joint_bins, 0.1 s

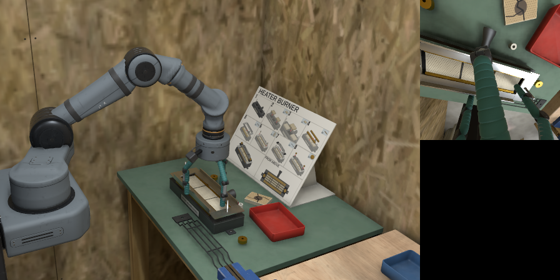R joints -66 77 50 79 -16 61 -89, 559 56 60, -1 1 -100, 87 -49 -1, 128. Torso joints 796. Base. Camera -110 -1090 826, 46 79 -40, 87 -49 3

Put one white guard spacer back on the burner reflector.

129 127 125 128 127 131 127 255 128 128 128 128
